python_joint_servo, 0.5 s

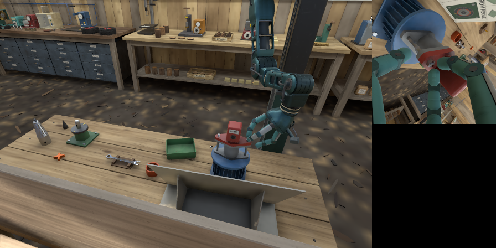R joints -113 24 83 -4 -107 99, 16 420 213, 68 16 -72, 70 16 70, 31, tips 0 -46 152, 12 7 152, -9 5 151. Torso joints 834. Base. Camera 49 1076 692, 27 -78 -56, -95 -32 -1
arm.servo_j([-1.979, 0.411, 1.440, -0.074, -1.863, 1.727])
arm.gripper.move(0.031)
arm.move_thumb(0.000, -0.046, 0.152)
arm.move_index(0.012, 0.007, 0.152)
arm.move_middle(-0.009, 0.005, 0.151)
torso.move(0.834)
base.move(0.000, 0.000, 0.000)

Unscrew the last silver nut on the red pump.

arm.servo_j([-1.839, 0.767, 0.769, -0.035, -1.595, 2.634])
arm.gripper.move(0.030)
